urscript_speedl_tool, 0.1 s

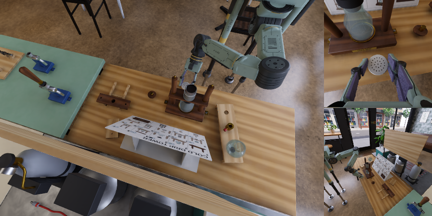R 117 799 486, -29 78 -55, -89 0 46, 51. Base. Camera 843, -3 92 39, 100 3 0

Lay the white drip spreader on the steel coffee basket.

speedl(in_tool([0.083, -0.001, -0.109, 0.00, 0.00, 0.00]), a=5)
rq_move(168)
set_base([0.000, 0.000, 0.00])
